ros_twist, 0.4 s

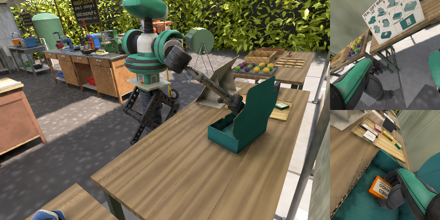R 130 -638 21, 0 0 -100, 100 -7 0, 53, tips 14 14 124, 21 82 125, 4 82 125, -12 82 121, -27 79 109. L 407 240 143, -1 0 -100, -50 86 0, 62, tips 15 -9 124, 21 -85 125, 4 -85 125, -13 -86 122, -27 -88 109. Base. Camera -696 -1080 618, 52 72 -46, 78 -63 -9

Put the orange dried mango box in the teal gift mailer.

right_twist: {linear: {x: 0.000, y: 0.000, z: -0.001}, angular: {x: 0.00, y: 0.00, z: 0.00}}
right_gripper: {position: 0.062}
right_thumb: {thumb_x: 0.003, thumb_y: -0.048, thumb_z: 0.005}
right_index: {index_x: 0.001, index_y: 0.029, index_z: 0.002}
right_middle: {middle_x: -0.001, middle_y: 0.022, middle_z: 0.001}
right_ring: {ring_x: 0.001, ring_y: 0.018, ring_z: -0.001}
right_little: {little_x: 0.000, little_y: 0.013, little_z: 0.000}
left_twist: {linear: {x: 0.000, y: 0.000, z: 0.000}, angular: {x: 0.00, y: 0.00, z: 0.00}}
left_gripper: {position: 0.062}
left_thumb: {thumb_x: 0.000, thumb_y: 0.000, thumb_z: 0.000}
left_index: {index_x: 0.000, index_y: 0.000, index_z: 0.000}
left_middle: {middle_x: 0.000, middle_y: 0.000, middle_z: 0.000}
left_ring: {ring_x: 0.000, ring_y: 0.000, ring_z: 0.000}
left_little: {little_x: 0.000, little_y: 0.000, little_z: 0.000}
cmd_vel: {linear: {x: 0.000, y: 0.000}, angular: {z: 0.000}}
